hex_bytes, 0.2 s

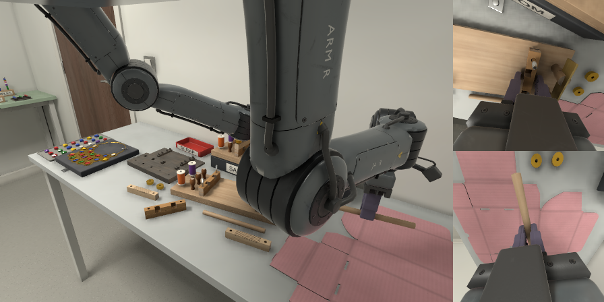R 332 379 488, 0 100 0, 42 0 91, 13. L 120 457 666, 0 100 0, 91 0 -42, 32. Base. Camera 503, 0 42 91, 100 -1 0

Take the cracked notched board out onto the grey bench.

800800800800800800FFF800800800800800800FFF800800800
